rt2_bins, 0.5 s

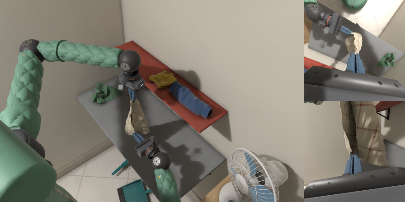R 545 303 163, -7 100 -7, 100 7 0, 2. L 575 350 386, 0 0 -100, -31 95 0, 2. Base. Camera 208 -330 1164, 39 57 -72, 82 -57 0

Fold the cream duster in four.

0 128 108 128 129 127 128 227 128 128 128 128 128 128 250 128 128 128
